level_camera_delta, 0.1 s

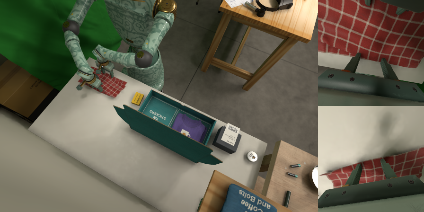R -388 1071 583, 2 100 5, -88 0 47, 55. L -329 1071 695, -3 100 -4, -88 0 47, 59. Base. Camera 1864, 2 92 39, 100 -2 0

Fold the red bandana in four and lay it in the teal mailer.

R500505501501500501494 L500503500500500500493
